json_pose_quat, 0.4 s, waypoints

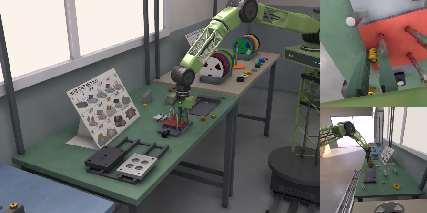R 1084 141 43, 0 0 -100, 57 -82 0, 16. Base. Camera 1905 1583 788, -40 -84 -37, -90 44 -2
{"arm": {"position": [1.084, 0.141, 0.043], "rotation": [0.001, 0.955, 0.297, -0.001], "gripper": 0.016}, "base": [0.000, 0.000, 0.000]}

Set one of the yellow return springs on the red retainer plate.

{"arm": {"position": [1.085, 0.141, 0.043], "rotation": [0.001, 0.955, 0.297, 0.000], "gripper": 0.031}}
